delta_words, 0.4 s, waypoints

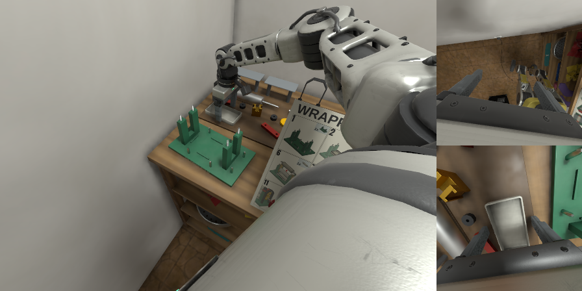R 30 486 566, 0 100 0, -56 0 -83, 90. L -379 194 -102, 0 100 0, 77 0 64, 110. Base. Head -40 51. Camera 1342, 0 78 63, 100 0 0

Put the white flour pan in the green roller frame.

R right 1 down 7 tipaway 0 L right 1 B500500499 E502499
